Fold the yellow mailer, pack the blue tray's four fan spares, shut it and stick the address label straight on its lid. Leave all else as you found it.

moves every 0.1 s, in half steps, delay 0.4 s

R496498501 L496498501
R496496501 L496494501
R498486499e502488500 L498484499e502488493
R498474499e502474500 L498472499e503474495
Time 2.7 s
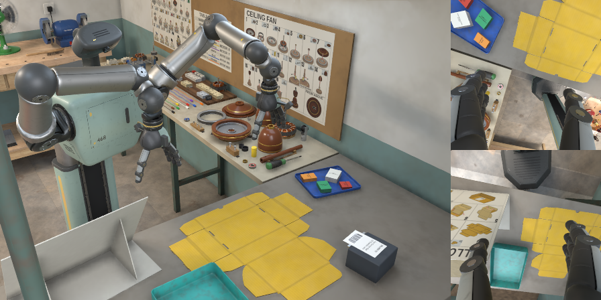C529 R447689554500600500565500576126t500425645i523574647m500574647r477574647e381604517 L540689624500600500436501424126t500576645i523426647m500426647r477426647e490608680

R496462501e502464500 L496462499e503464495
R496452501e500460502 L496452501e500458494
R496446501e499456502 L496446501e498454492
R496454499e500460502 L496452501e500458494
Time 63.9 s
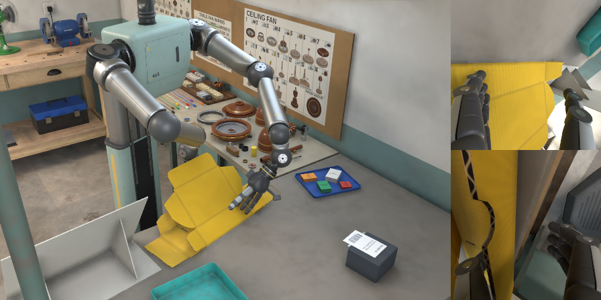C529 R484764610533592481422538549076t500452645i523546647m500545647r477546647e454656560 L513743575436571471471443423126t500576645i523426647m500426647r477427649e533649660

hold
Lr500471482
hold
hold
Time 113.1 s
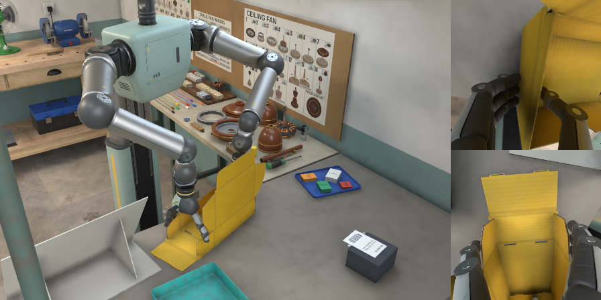C529 R469746548498600502420498560126t500416640i523576646m500580643r477583642e412629531 L509757607488598482443478421027t500528644i523484645m500483645r477483645e544644676

Lt500489497i500508498m500508498r500508498
Lt500488496i500508497m500508498r500508498
Lt500487496i500509497r500508498
Lt500486495m500508497r500509497
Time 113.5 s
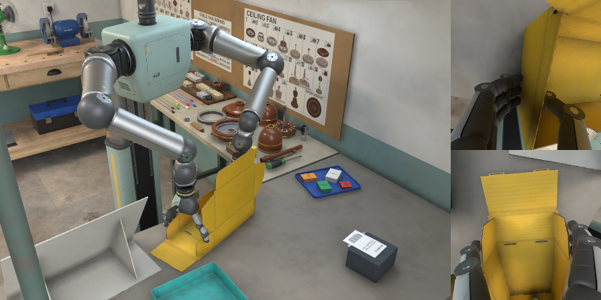C529 R469746548498600502420498560126t500416640i523576646m500580643r477583642e412629531 L509757607488598482443478421019t500524644i523488646m500487645r477487645e544644676

L499498502499500502500t500485495i500509497
Lt500484494i500509497m500508497r500509497
Lt500483494i500509497m500508497
hold
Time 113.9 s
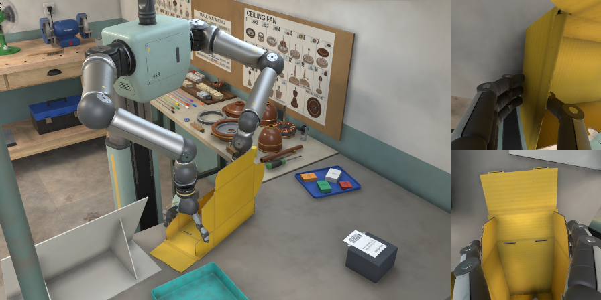C529 R469746548498600502420498560126t500416640i523576645m500580643r477583642e412629531 L509757607488598482443478421016t500523644i523490645m500489645r477489645e544644675

Lt500482493i500510496m500509497r500510496
hold
L498498499500500500500
L495500495503500497500
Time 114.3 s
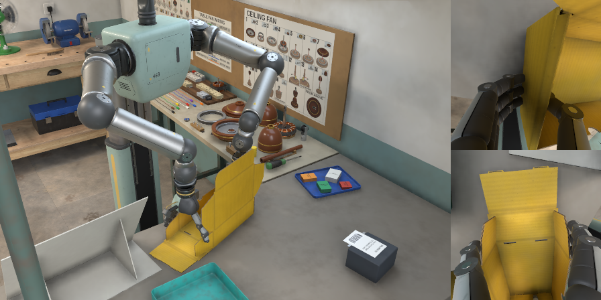C529 R469746548498600502420498560126t500416640i523576645m500580643r477583642e412629531 L509757607487597482443478421014t500522644i523491645m500490645r477490645e544644676

L495500495503500497500
L498500499503500497500
L499502504505500497500
L501502506505502497500
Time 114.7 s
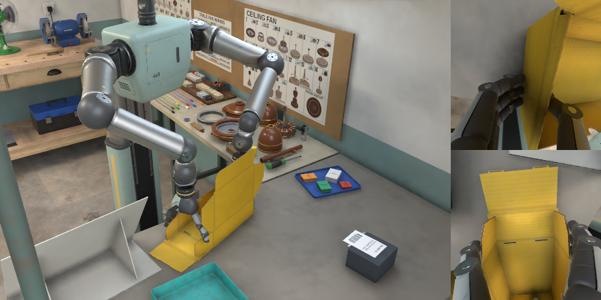C529 R469746548498600502420498560126t500415640i523576645m500580643r477583642e412629531 L509757606487598483443479421013t500521644i523491645m500491645r477490645e543644674

L501500506503502497500t500483493i500511496m500510496r500511496
L501500506501500498500
hold
hold
